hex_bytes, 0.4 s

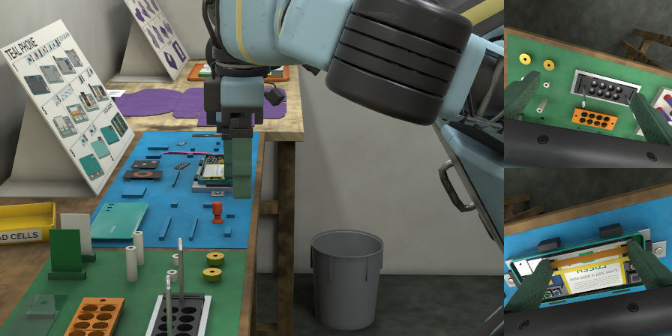R -39 445 1472, 0 100 0, -4 0 -100, 90. L -12 295 943, -1 100 1, 0 1 -100, 110. Base. Camera 477, 0 29 96, 100 0 0

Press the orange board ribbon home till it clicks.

7FC7FF8777F281381A2D7800800800800800800000800800800
